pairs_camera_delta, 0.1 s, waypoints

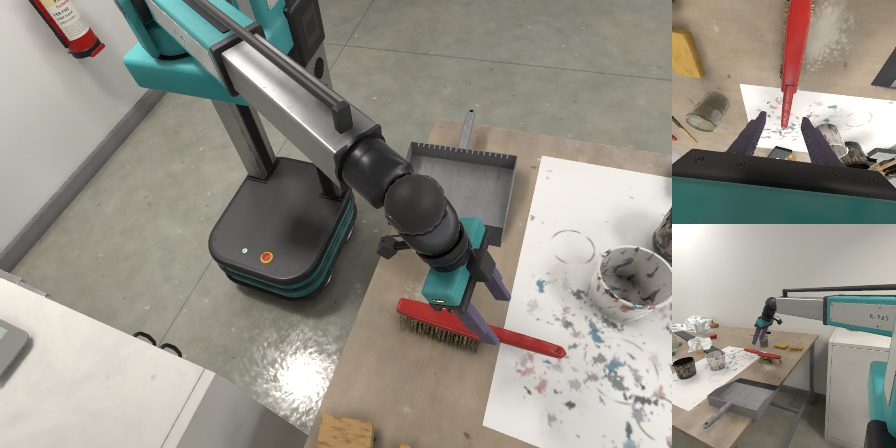R 247 142 660, 57 62 54, 43 -79 45, 65. Camera 802, -16 -55 -82

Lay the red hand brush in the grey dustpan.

position x=+21 y=+9 z=+11 rotation rx=-0.5 ry=-0.5 rz=-2.3
